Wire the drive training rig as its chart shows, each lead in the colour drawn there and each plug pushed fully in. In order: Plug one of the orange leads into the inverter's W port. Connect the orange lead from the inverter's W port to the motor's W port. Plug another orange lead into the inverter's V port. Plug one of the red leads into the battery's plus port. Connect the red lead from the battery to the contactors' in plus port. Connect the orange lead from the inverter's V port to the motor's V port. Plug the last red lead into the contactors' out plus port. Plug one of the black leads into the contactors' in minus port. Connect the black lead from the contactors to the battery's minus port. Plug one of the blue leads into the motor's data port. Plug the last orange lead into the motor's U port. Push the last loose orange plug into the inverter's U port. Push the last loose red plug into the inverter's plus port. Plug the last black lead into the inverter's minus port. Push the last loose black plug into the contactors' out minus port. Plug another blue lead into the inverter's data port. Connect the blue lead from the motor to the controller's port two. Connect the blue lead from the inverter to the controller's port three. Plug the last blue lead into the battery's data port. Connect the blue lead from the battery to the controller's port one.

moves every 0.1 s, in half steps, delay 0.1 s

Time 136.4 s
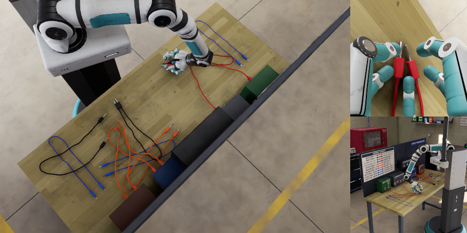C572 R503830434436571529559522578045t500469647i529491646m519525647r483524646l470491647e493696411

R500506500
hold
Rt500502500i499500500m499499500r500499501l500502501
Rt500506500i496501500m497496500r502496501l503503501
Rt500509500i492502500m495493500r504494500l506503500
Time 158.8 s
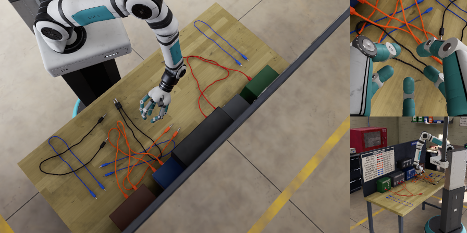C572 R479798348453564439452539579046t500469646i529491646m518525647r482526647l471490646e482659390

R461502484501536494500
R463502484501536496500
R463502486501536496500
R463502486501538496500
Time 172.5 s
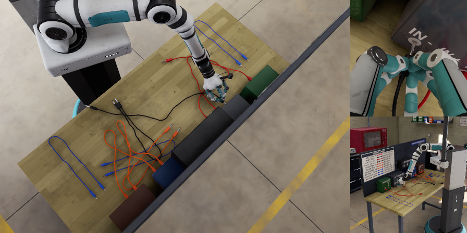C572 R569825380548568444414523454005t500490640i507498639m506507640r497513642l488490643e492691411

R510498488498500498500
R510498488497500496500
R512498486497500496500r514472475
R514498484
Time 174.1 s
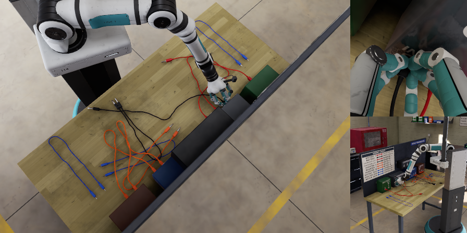C572 R573825375549566442414523454011t500488642i509497640m506510641r495516644l486489644e493694408

R482488515t500496500i504499500m503503500r498502500l496500500
R478482518t500488502i513496503m508510503r492507501l488500501
R475470522t500486504i515495505m509512504r491508502l486501502
R472462529t500488504i514495505m508511504r491506502l490501502
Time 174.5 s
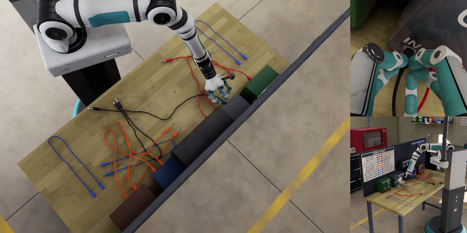C572 R570822378549565442415523454019t500483642i514496641m509513642r492518644l481489644e492690410

R472458527t500493503i509497504m505507503r494504502
R477460522i505498502l498501501
R486476512t500498501i503499501m502502501
R494492503
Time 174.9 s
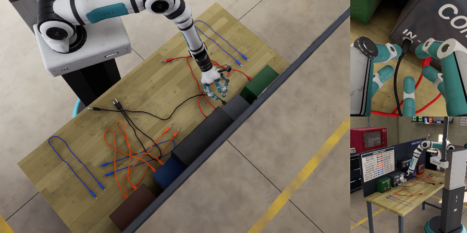C572 R565814384549565443415523453043t500471646i527491646m517524646r483524646l472490646e490681414

R498498498t500499500
hold
R496498501500502500500
R494492501500506498500
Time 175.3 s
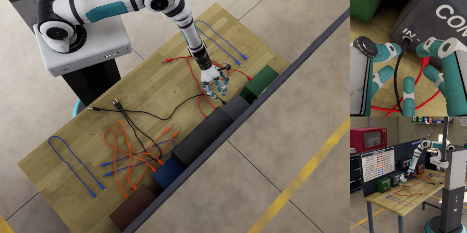C572 R564813384549565442415523453045t500469646i529491646m518525646r483525646l471491646e490680414

R488488504500512500500
R476484504500520500500
R464484504500526500500
R449484500502532500500
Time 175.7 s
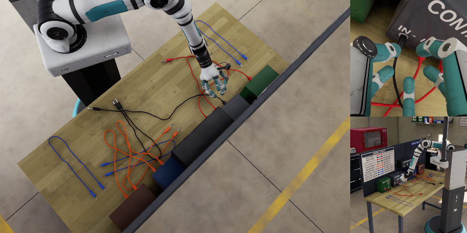C572 R562811385544565438411524462045t500469646i529491646m518525646r483525646l471491646e489678416

R439484498502536500500
R431486497500536502500
R424490494500536502500
R423492490500536500500
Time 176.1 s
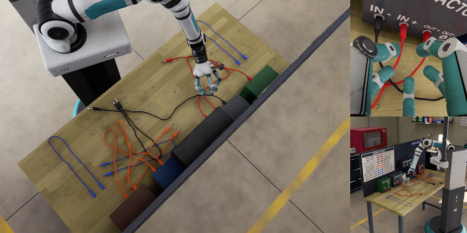C572 R548808385527566430404524486045t500469646i529491646m518525646r483525646l471491646e487675419

R421494490500538500500
R420496490502536502500
R417496489502536502500
R417498489500536500500
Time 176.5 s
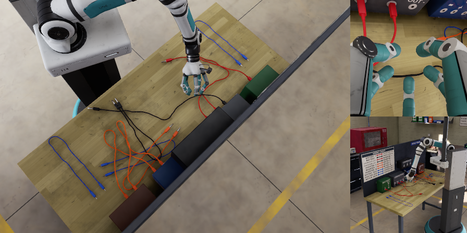C572 R531807382507567426404523513045t500469646i529491646m518525646r483525646l471491646e486672420

R415500489500536500500
R415498487502536500500
R415498487502536500500
R415500485500536502500
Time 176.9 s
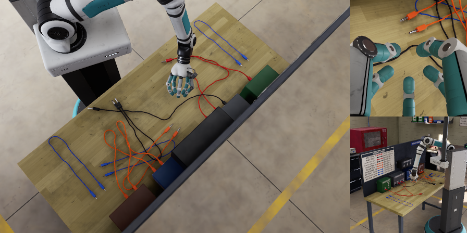C572 R512807380487568427411524538045t500469646i529491646m518525646r483525646l471491646e485669419

R415502485500534502500
R415504487502534500500
R415504487502536500500
R415502485502536500500
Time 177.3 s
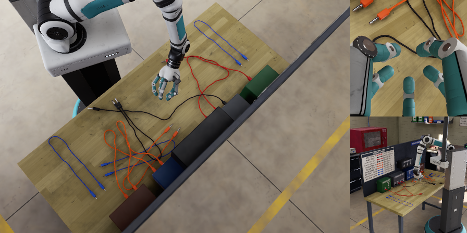C572 R492808377468568434424523561045t500469646i529491646m518525646r483525646l471491646e485667415

R415504485502536500500
R413506485500534500500
R413506485500534500500
R415506485502536500500
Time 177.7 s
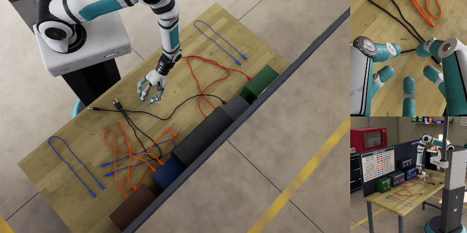C572 R473809375452569445443523579045t500469646i529491646m518525646r483525646l471491646e485665408

R415506485502536500500
R415508485500534500500
R417508485500534500500
R417508485502536500500
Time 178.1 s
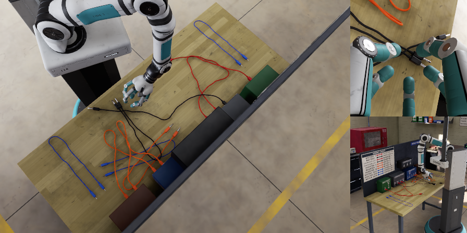C572 R454811372440569461467523591045t500469646i529491646m518525646r483525646l471491646e486666397

R417510485502536500500
R419512485500536498500
R423512486500536498500
R423512488500534500500
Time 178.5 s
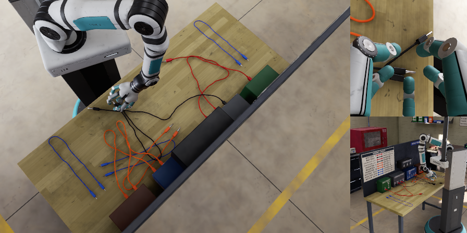C572 R436813369432570479493522597045t500469646i529491646m518525646r483525646l471491646e484668380

R425514488500534500500
R431518487500536498500
R437520488500536498500
R450520492500532500500
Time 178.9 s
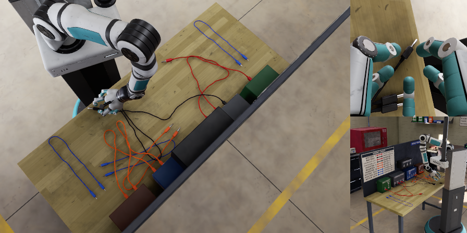C572 R420817366429570499520522595045t500469646i529491646m518525646r483525646l471491646e476672360

R463520494500528500500
R477516496500522498500
R488512498500516498500
R494508501
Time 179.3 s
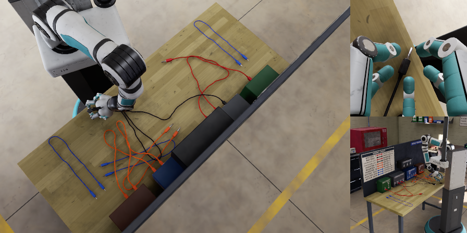C572 R412821365431571515541521589045t500469646i529491646m518525646r483525646l471491646e467677345

hold
hold
R498498500
R496500503
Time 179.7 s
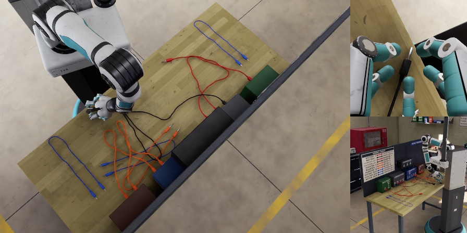C572 R411823365432571517544521587045t500469646i529491646m518525646r483525646l471491646e466678343

R494504511500498500500
R491512520498496502500
R489520522498494502500
R491524520500494500500
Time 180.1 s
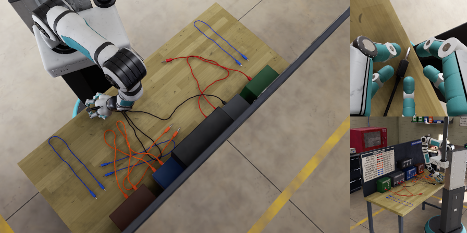C572 R410825368430570515542522588045t500469646i529491646m518525646r483525646l471491646e468680345

R494524511
R496520503
R498516500
R498514500
